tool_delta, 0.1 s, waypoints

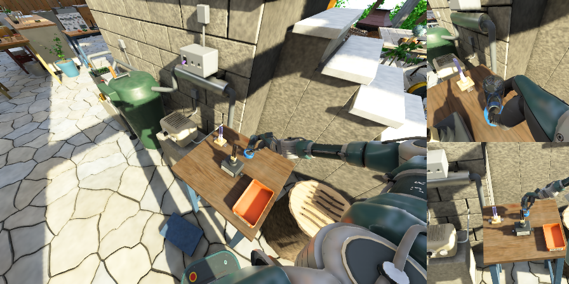R 205 595 487, -58 81 11, 18 0 98, 32, tips 15 20 124, 23 67 125, 7 66 126, -10 42 56, -22 42 51. Base. Camera 688, 0 75 66, 100 0 0

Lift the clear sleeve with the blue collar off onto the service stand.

R479500529499493505486t502519496i499493498m500491497r501499501l500500500 B500500500
